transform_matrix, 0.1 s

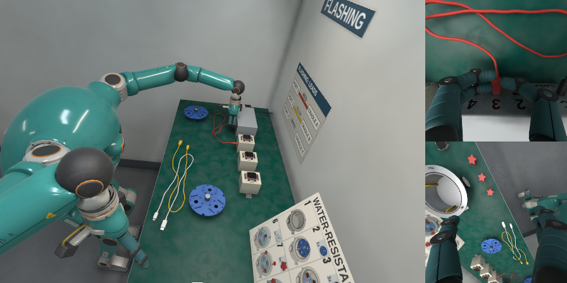R 336 -428 278, 0 0 -100, -90 43 0, 126, tips 0 -75 146, 12 74 147, -12 74 147. L 647 385 29, 1 -1 -100, 5 100 -1, 8, tips 0 15 129, 12 -8 129, -12 -12 130. Base. Camera 499 -630 769, 4 76 -65, 99 3 10
right matrix: -0.431 -0.902 -0.005 0.336 -0.902 0.431 -0.004 -0.428 0.006 0.002 -1.000 0.278; gripper: 0.126; thumb: 0.000 -0.075 0.146; index: 0.012 0.074 0.147; middle: -0.012 0.074 0.147
left matrix: -0.999 0.049 0.014 0.647 0.049 0.999 -0.006 0.385 -0.014 -0.005 -1.000 0.029; gripper: 0.008; thumb: 0.000 0.015 0.129; index: 0.012 -0.008 0.129; middle: -0.012 -0.012 0.130
base: 0.000 0.000 0.000

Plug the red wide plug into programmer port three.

right matrix: -0.431 -0.902 -0.006 0.338 -0.902 0.431 -0.004 -0.428 0.007 0.004 -1.000 0.277
left matrix: -0.999 0.048 0.019 0.656 0.048 0.999 -0.006 0.385 -0.019 -0.005 -1.000 0.029; gripper: 0.000; thumb: 0.000 0.003 0.122; index: 0.012 0.000 0.125; middle: -0.012 -0.001 0.125
